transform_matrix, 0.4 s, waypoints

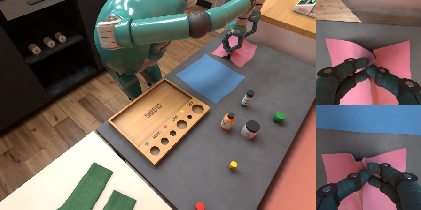R 398 269 56, 0 0 -100, -100 -1 0, 0, tips 0 -7 143, 12 6 145, -12 6 145. L 390 448 55, 0 0 -100, 100 0 0, 0, tips 0 6 143, 12 -7 145, -12 -7 145. Base. Camera 686 -612 654, -41 46 -79, 74 67 1
right matrix: 0.009 -1.000 0.001 0.398 -1.000 -0.009 0.002 0.269 -0.002 -0.001 -1.000 0.056; gripper: 0.000; thumb: 0.000 -0.007 0.143; index: 0.012 0.006 0.145; middle: -0.012 0.006 0.145
left matrix: -0.004 1.000 0.001 0.390 1.000 0.004 0.005 0.448 0.005 0.001 -1.000 0.055; gripper: 0.000; thumb: 0.000 0.006 0.143; index: 0.012 -0.007 0.145; middle: -0.012 -0.007 0.145
base: 0.000 0.000 0.000

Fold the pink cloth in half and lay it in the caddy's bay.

right matrix: 0.007 -1.000 0.000 0.398 -1.000 -0.007 0.001 0.269 -0.001 0.000 -1.000 0.064; thumb: 0.000 0.003 0.138; index: 0.012 0.000 0.143; middle: -0.012 -0.001 0.142
left matrix: -0.004 1.000 0.000 0.390 1.000 0.004 0.004 0.449 0.004 0.000 -1.000 0.065; thumb: 0.000 -0.002 0.139; index: 0.012 0.000 0.142; middle: -0.012 0.000 0.141
